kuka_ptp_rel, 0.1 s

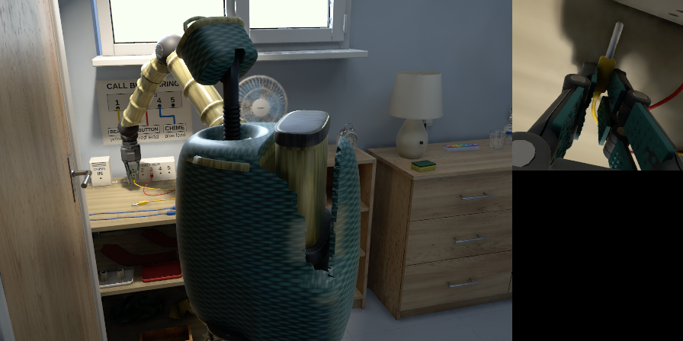R joints 139 24 -22 91 -4 -42 33, 716 -621 54, 1 -1 -100, -88 -48 0, 13. Torso joints 488. Base. Camera -283 1026 707, 24 -92 -32, -97 -25 -1

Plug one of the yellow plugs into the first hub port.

PTP_REL {A1 -0.04, A2 0.03, A3 -0.01, A4 -0.10, A5 0.01, A6 -0.06, A7 -0.04}
GRIP(0.0)
